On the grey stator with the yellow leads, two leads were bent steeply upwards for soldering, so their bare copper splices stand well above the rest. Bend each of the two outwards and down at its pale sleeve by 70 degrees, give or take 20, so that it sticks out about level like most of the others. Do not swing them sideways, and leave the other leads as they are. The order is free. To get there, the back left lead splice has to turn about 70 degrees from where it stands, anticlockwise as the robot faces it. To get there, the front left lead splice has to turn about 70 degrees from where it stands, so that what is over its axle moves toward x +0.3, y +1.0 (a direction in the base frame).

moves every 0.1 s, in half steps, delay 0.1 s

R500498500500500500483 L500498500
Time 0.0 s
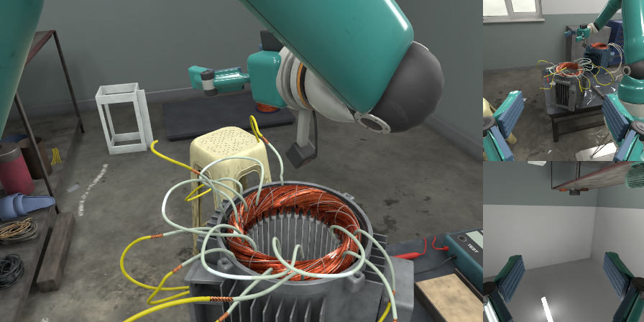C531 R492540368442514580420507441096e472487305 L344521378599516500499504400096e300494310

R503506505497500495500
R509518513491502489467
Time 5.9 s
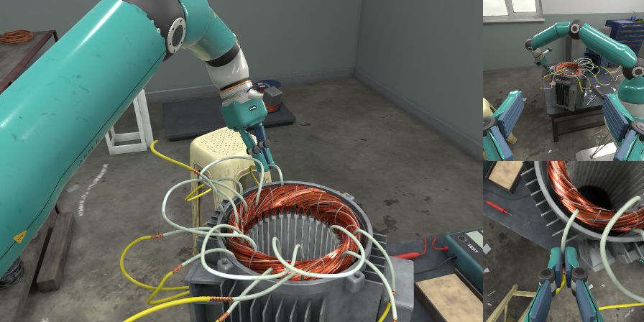C531 R505602408535587464428500431004e468527363 L344521378599516500499504400096e300494310

R499506496488500496500
hold
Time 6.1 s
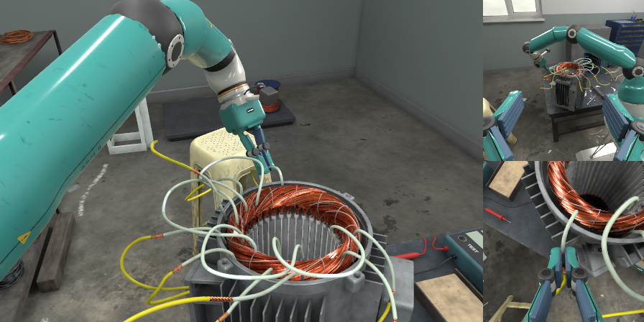C531 R505603408537584459428498431004e467531365 L344521378599516500499504400096e300494310

hold
R499500496501500502511
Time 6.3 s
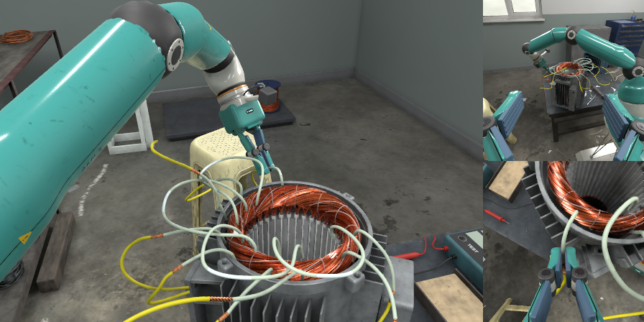C531 R505603408537584459428498431004e467531365 L344521378599516500499504400096e300494310

hold
hold
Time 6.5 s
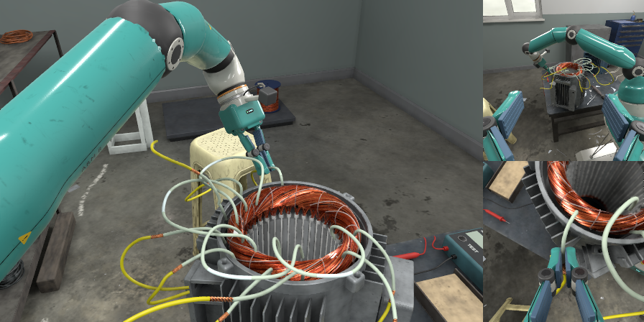C531 R505603408537584460428499431005e467530365 L344521378599516500499504400096e300494310

hold
hold
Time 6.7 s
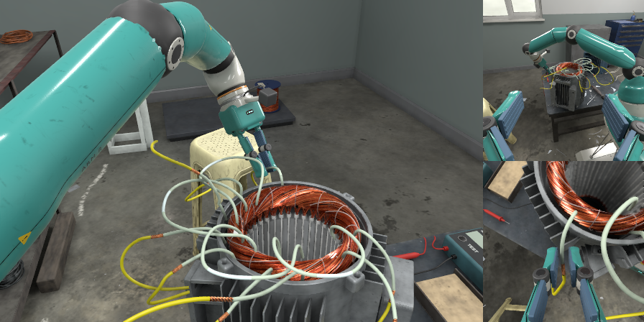C531 R505603408537584460428498431017e467530365 L344521378599516500499504400096e300494310

hold
R499492503
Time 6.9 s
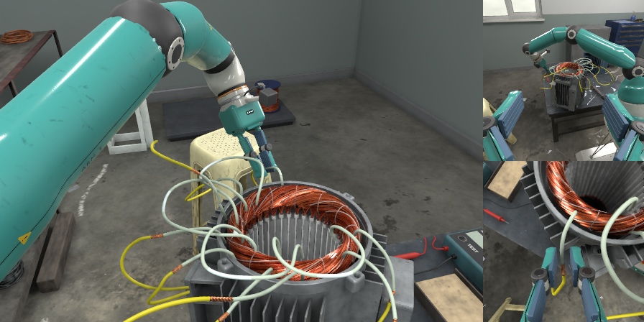C531 R505603408536584460428498431017e467530365 L344521378599516500499504400096e300494310

R497472509500498500500
R491448515499494498500
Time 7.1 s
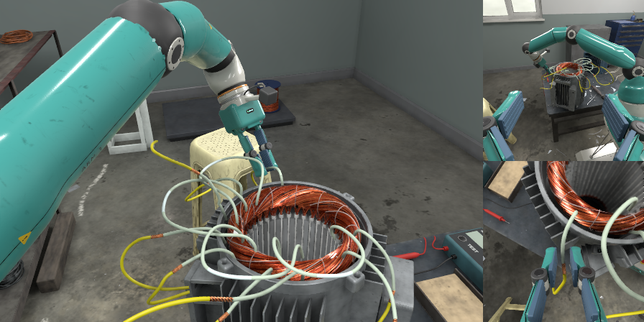C531 R504601409537584460428498431017e467530365 L344521378599516500499504400096e300494310

R482424519501488497500
R474408515503480498509
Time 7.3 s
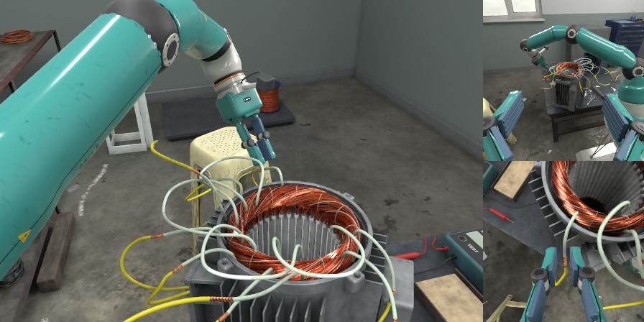C531 R503593411539584461431499428017e464527365 L344521378599516500499504400096e300494310

R470406505503472498500
R467412493502466499500
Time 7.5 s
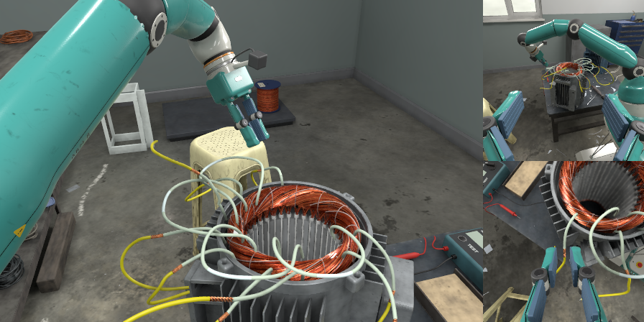C531 R499583412544584467439500421020e462519361 L344521378599515500499504400096e300494310

R465428483502464499500
R465442473502464499500
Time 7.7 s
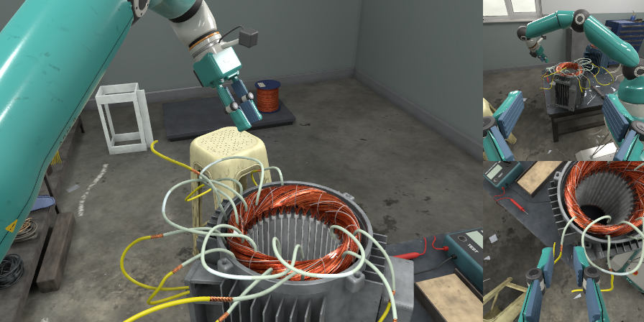C531 R495575410548584474451501413026e460509355 L344521378599516500499504400096e300494310

R464454464503464501500
R463464458504466502500
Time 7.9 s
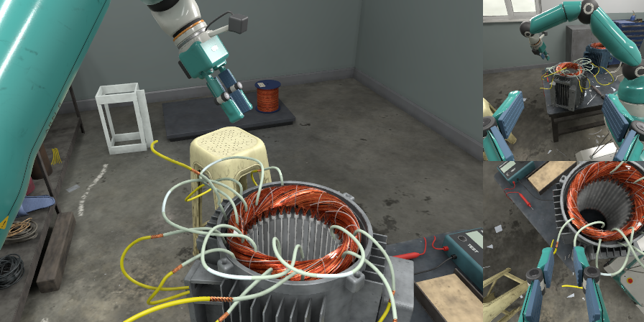C531 R491570406552584482464502407026e459501348 L344521378599516500499504400096e300494310

R462476449502466503500
R460486443502464503500
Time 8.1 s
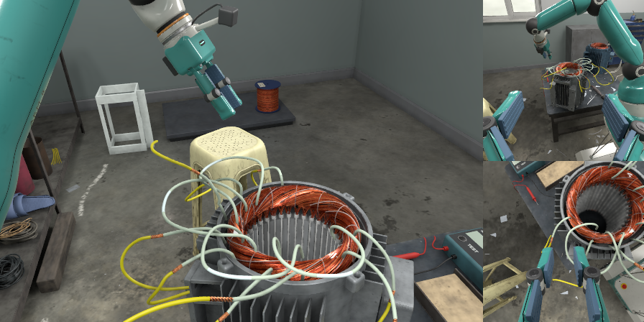C531 R487567401553584490477503403026e459494339 L344521378599516500499504400096e300494310

R458496436502464503500
R456506429501464504500
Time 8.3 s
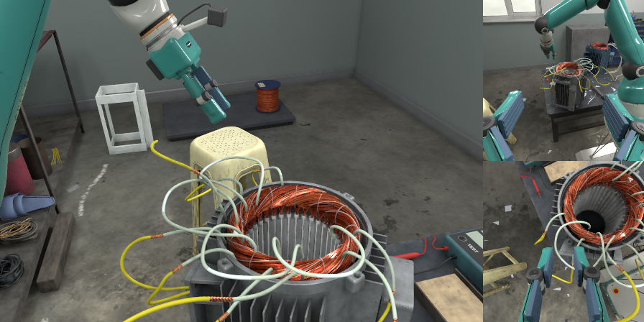C531 R482567394553585499491505401026e459488329 L344521378599516500499504400096e300494310

R456518421500466507500
R456524419499468510500
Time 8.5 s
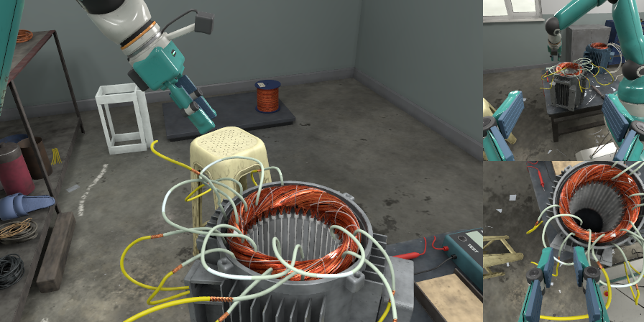C531 R477569386551586506504505400026e459485320 L344521378599516500499504400096e300494310

R465526432498474508500
R477526450499482506500
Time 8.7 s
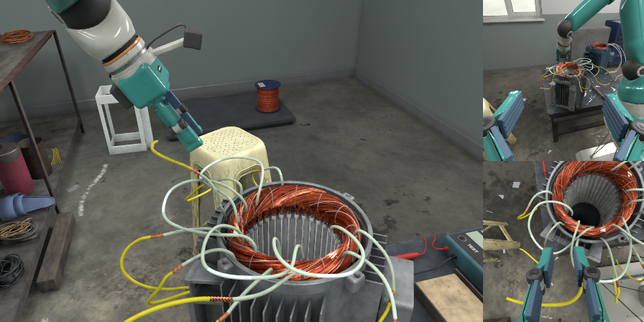C531 R473572378547587512515505401026e459483312 L344521378599516500499504400096e300494310

R489516476498492504500 L500498500
R497504492
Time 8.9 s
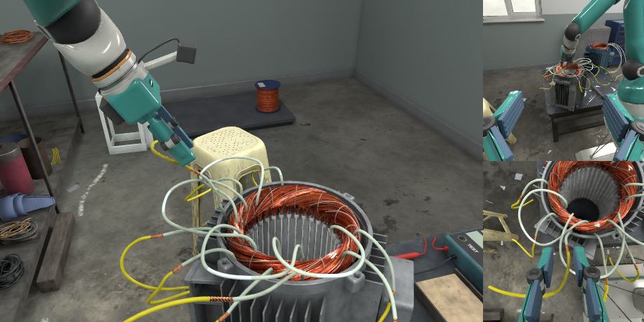C531 R472574375546588513519505402026e460482310 L344521378599516500499504400096e300494310

R501498497499500503500
R502498499
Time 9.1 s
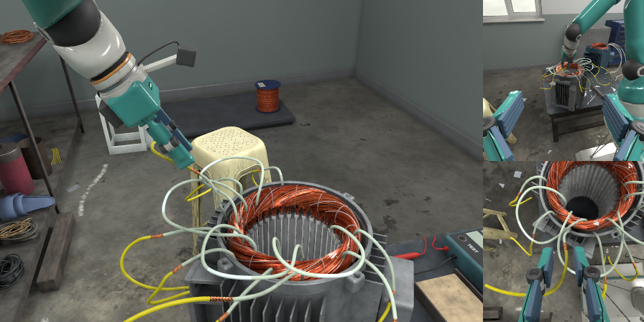C531 R472574375545588513519505402026e460482309 L344521378599516500499504400096e300494310

R500498500500500500500
hold
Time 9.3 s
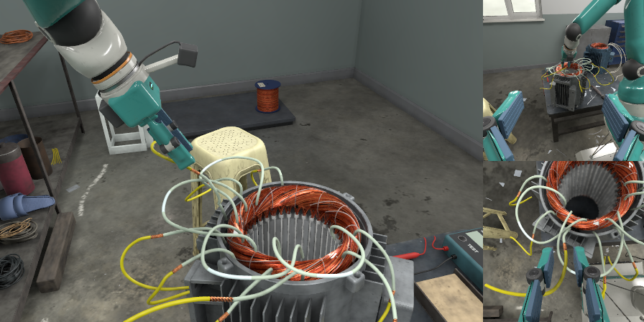C531 R472574375545588513519505402026e460482309 L344521378599516500499504400096e300494310

hold
R511518502
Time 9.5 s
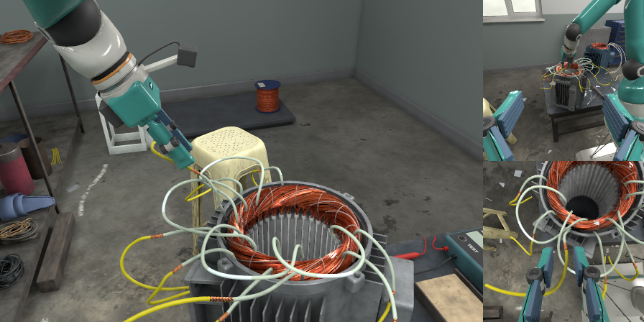C531 R472574375545588513519505402026e460482310 L344521378599516500499504400096e300494310

R522536505
R523542506
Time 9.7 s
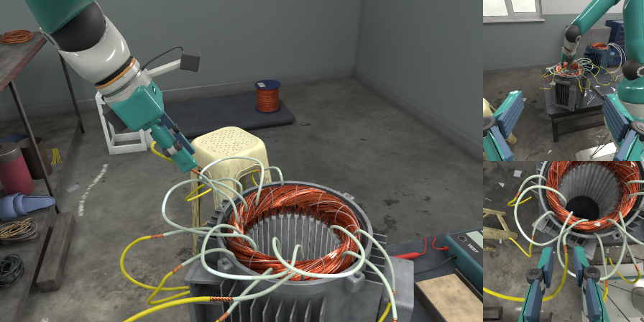C531 R474579376545588513519505402026e460483313 L344521378599516500499504400096e300494310

R520536506502500499496
R514526503
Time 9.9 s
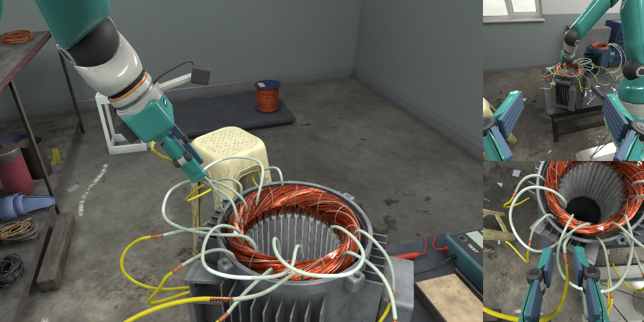C531 R476583376545588513519505402026e461484316 L344521378599516500499504400096e300494310

R508516502
R504506499
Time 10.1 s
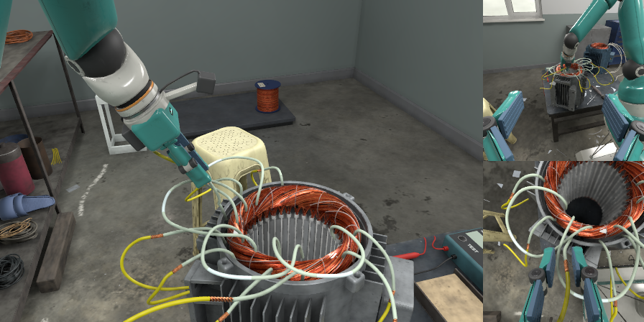C531 R477585377546588513519505402022e461485317 L344521378599516500499504400096e300494310

hold
hold
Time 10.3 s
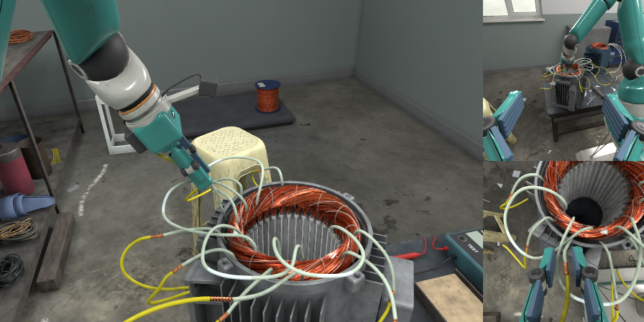C531 R478586377546588513519505402022e461485318 L344521378599516500499504400096e300494310

R500498500500500500484
R500498500
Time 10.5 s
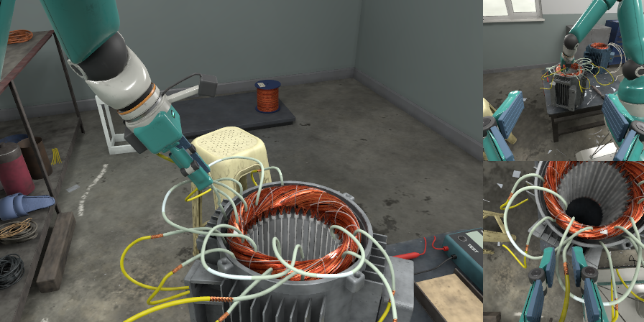C531 R478586377546588513519505402022e461485318 L344521378599516500499504400096e300494310

hold
hold
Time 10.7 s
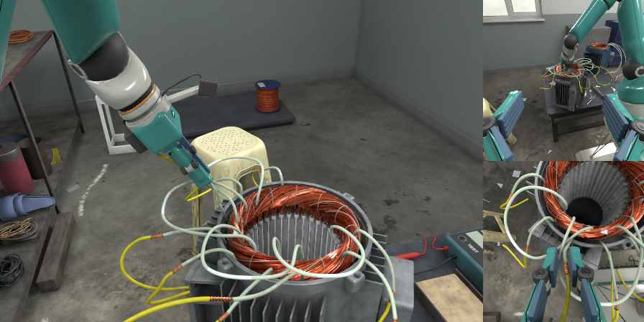C531 R478586377546588513519505402007e461485318 L344521378599516500499504400096e300494310

hold
hold
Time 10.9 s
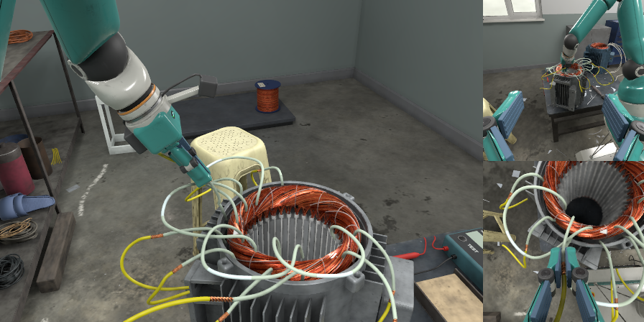C531 R478586376545588513518505402004e461485318 L344521378599516500499504400096e300494310

R500496500499500498500
R494500502497500495500
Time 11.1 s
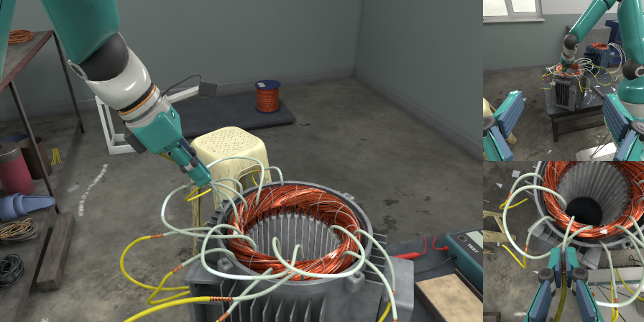C531 R478586376546588513518505402004e461485318 L344521378599516500499504400096e300494310

R487504502495498489500
R478510500493498483500
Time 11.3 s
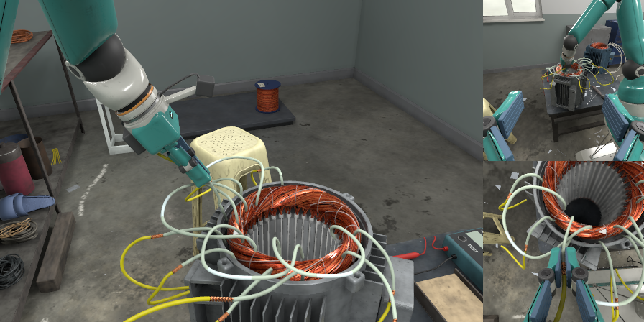C531 R477586377549586511518502402004e460485320 L344521378599516500499504400096e300494310

R474516500491498479500
R472520501490500478500
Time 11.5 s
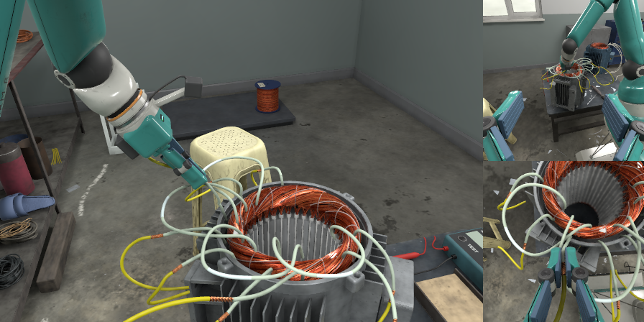C531 R474588377556582509519498402004e459487326 L344521378599516500499504400096e300494310

R474524500492500477500
R478526500493500478500
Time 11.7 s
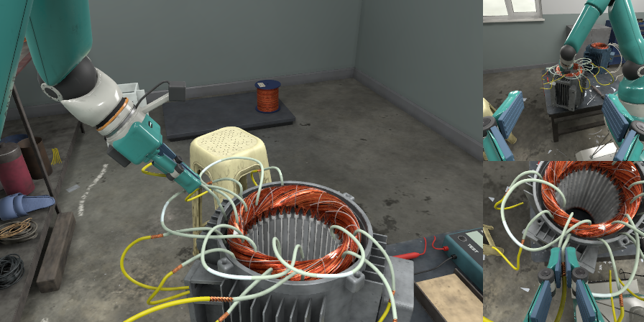C531 R472590377564577506517493402005e456489334 L344521378599516500499504400096e300494310

R481528500491502479500
R486532500491502479500
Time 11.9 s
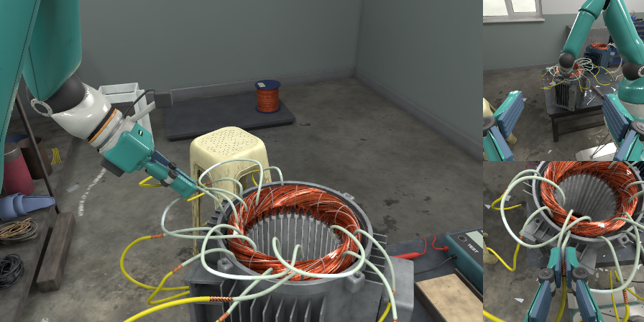C531 R470593377571571503515488402005e453493341 L344521378599516500499504400096e300494310

R487534499493502478500
R493530500493504483500
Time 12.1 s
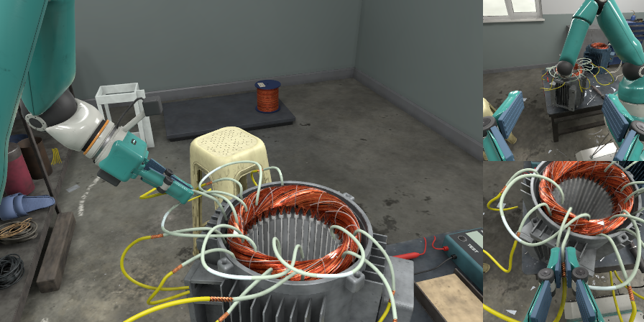C531 R469596377577564500513484402005e449498348 L344521378599516500499504400096e300494310

R496526498495502489500
R499518498498500494500
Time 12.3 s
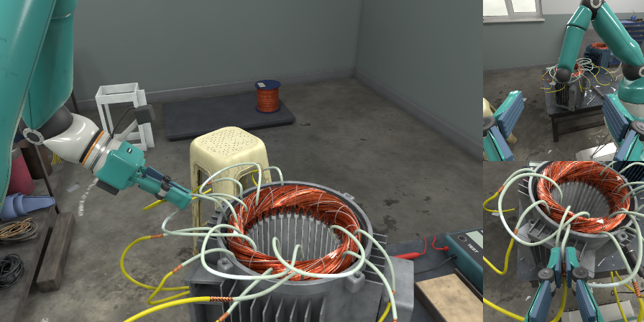C531 R468598377581559498510482402004e447501353 L344521378599516500499504400096e300494310

hold
hold
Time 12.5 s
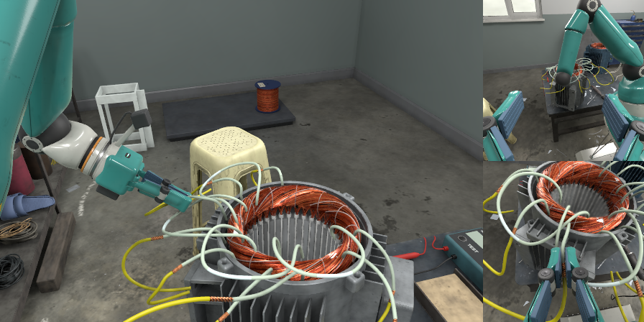C531 R468599377582557497510482402004e446502354 L344521378599516500499504400096e300494310

hold
hold
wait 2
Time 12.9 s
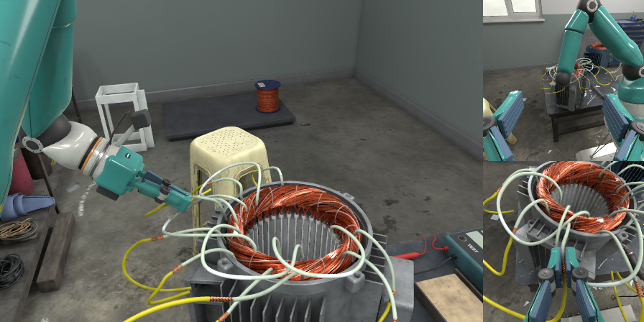C531 R468599377582558498510482402004e446502354 L344521378599515500499504400096e300494310

R502502499
R502500499498500504511
R502498499
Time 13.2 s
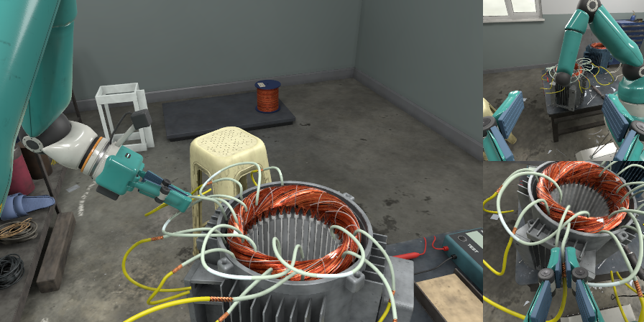C531 R468599377581558497510481402004e447502354 L344521378599516500499504400096e300494310

hold
hold
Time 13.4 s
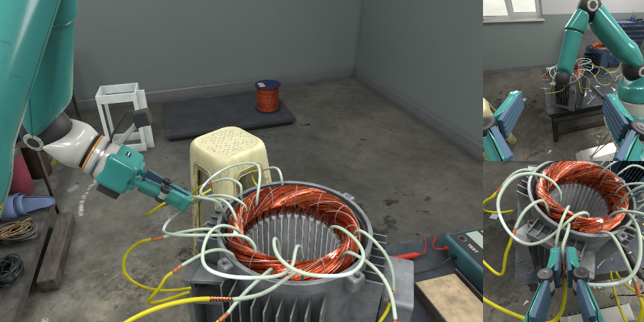C531 R468598377581558497510481402015e447502353 L344521378599516500499504400096e300494310

hold
hold
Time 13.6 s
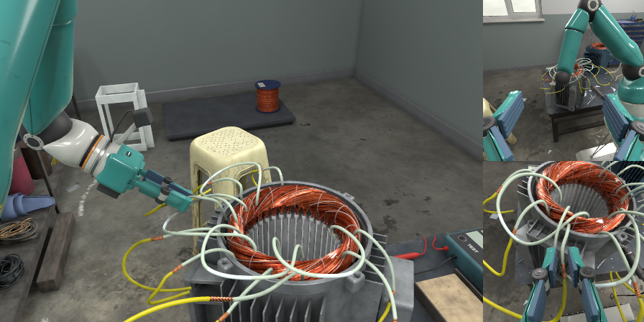C531 R468598377581558497510481402016e447502353 L344521378599516500499504400096e300494310

R496500498
R489486498
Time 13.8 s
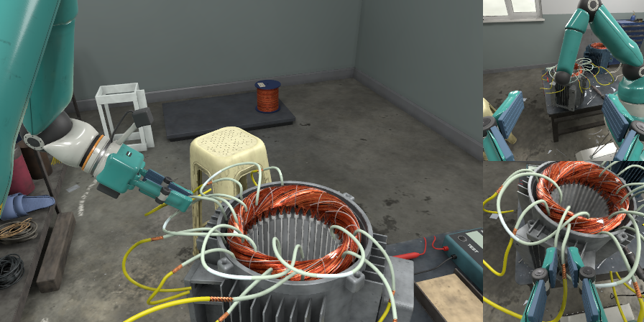C531 R468598377581558497510481402016e447502353 L344521378599516500499504400096e300494310

R479468497
R468446495
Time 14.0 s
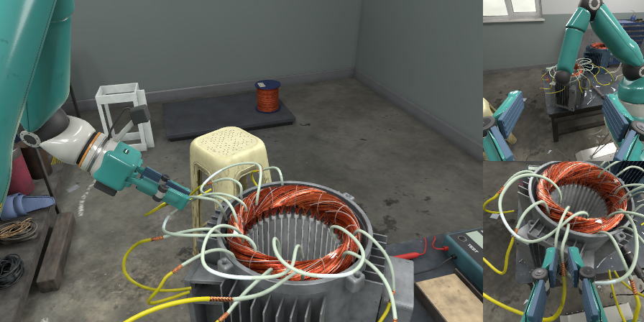C531 R466595377581559497510481402017e446499351 L344521378599516500499504400096e300494310

R465426494500500500540
R467418490501500502540
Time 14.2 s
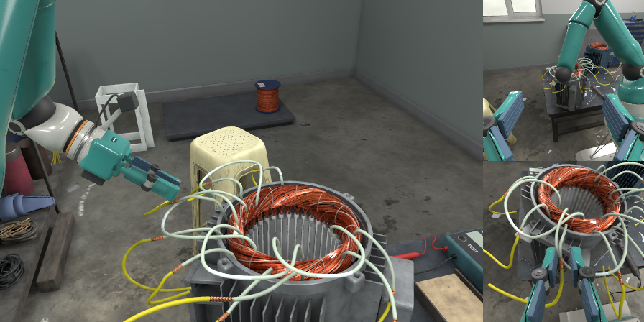C531 R462587377581559497510481402017e444495346 L344521378599515500499504400096e300494310

R471416488500500500540
R473416489500500500540
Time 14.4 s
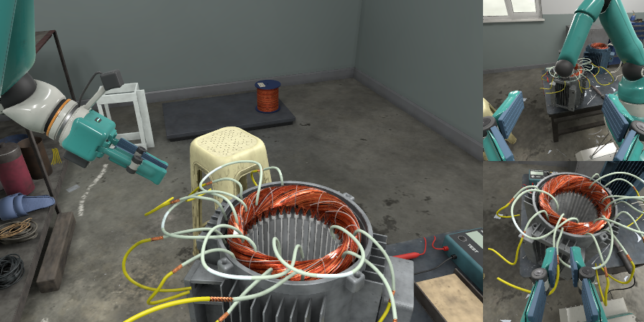C531 R459578375581559498511482402024e444490340 L344521378599516500499504400096e300494310

R476418489500502500540
R482430488499502498540
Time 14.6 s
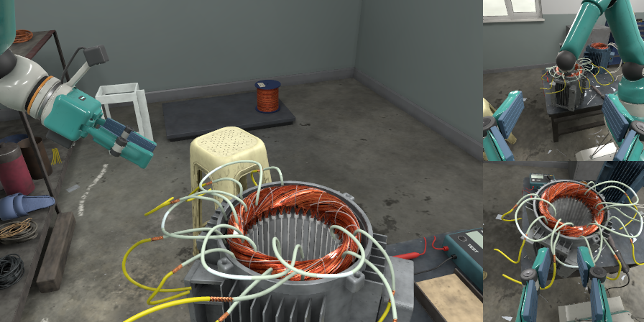C531 R456569374580560498511482402050e444487334 L344521378599515500499504400096e300494310

R488448489499500498540
R496472493500500500532
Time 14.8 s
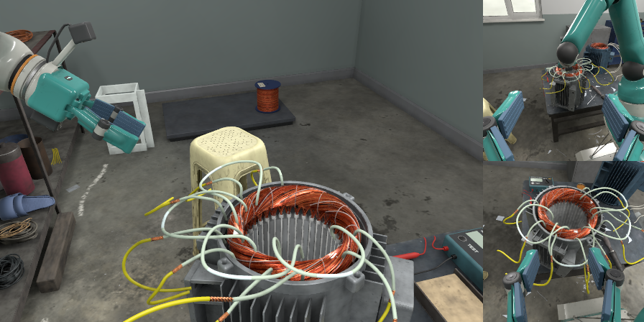C531 R454563373581559498511482402077e445485331 L344521378599515500499504400096e300494310

hold
hold
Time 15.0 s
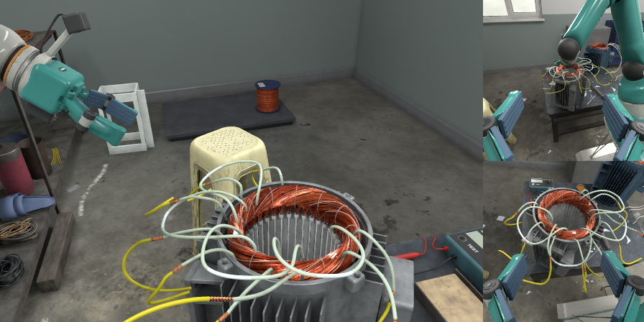C531 R454562373580560498511482402096e445485330 L344521378599516500499504400096e300494310

hold
hold
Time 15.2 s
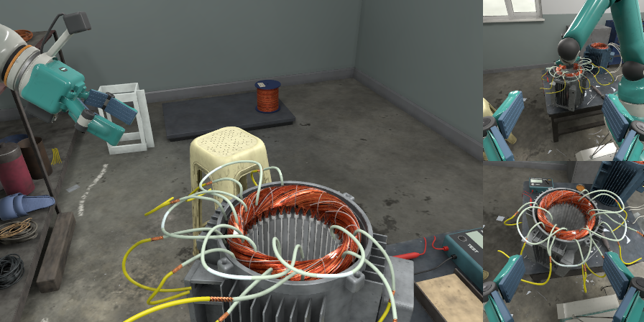C531 R454563373580559498511482402096e445485330 L344521378599516500499504400096e300494310

hold
hold
